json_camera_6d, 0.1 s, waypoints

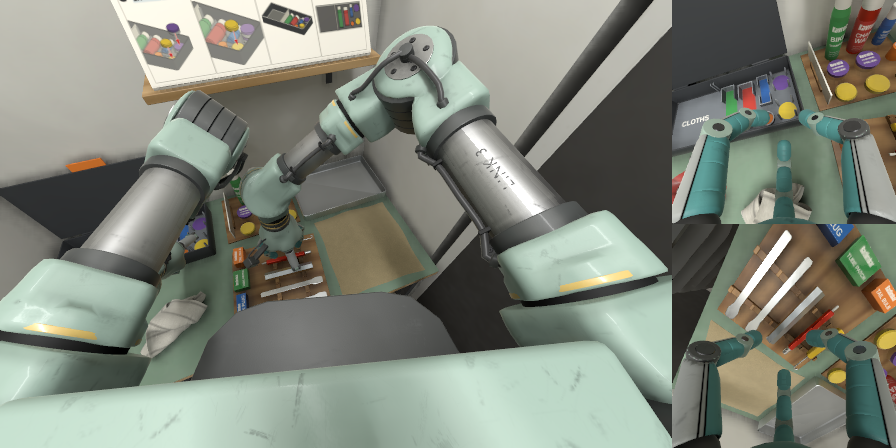R -122 79 602, 1 57 82, -49 -71 50, 58, tips 0 -36 146, 32 18 146, -32 18 146. L -403 51 595, -27 -22 94, 85 -52 12, 39, tips 0 28 147, 24 -14 146, -24 -14 146. Base. Head -5 55. Camera 1478, 0 -57 -82
{"right": {"position": [-0.122, 0.079, 0.602], "rotation": [-0.874, 0.402, -0.274, -0.487, -0.715, 0.503], "gripper": 0.058, "thumb": [0.000, -0.036, 0.146], "index": [0.032, 0.018, 0.146], "middle": [-0.032, 0.018, 0.146]}, "left": {"position": [-0.403, 0.051, 0.595], "rotation": [-0.460, -0.827, -0.324, 0.846, -0.518, 0.122], "gripper": 0.039, "thumb": [0.000, 0.028, 0.147], "index": [0.024, -0.014, 0.146], "middle": [-0.024, -0.014, 0.146]}, "base": [0.000, 0.000, 0.000], "head": [-0.087, 0.958]}

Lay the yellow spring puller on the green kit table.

{"right": {"position": [-0.141, 0.080, 0.624], "rotation": [-0.957, 0.237, -0.166, -0.289, -0.784, 0.549], "gripper": 0.057, "thumb": [0.000, -0.037, 0.146], "index": [0.032, 0.019, 0.146], "middle": [-0.032, 0.019, 0.146]}, "left": {"position": [-0.403, 0.051, 0.596], "rotation": [-0.457, -0.831, -0.317, 0.851, -0.512, 0.118], "gripper": 0.040, "thumb": [0.000, 0.028, 0.147], "index": [0.024, -0.014, 0.146], "middle": [-0.024, -0.014, 0.146]}, "base": [0.000, 0.000, 0.000], "head": [-0.100, 0.956]}
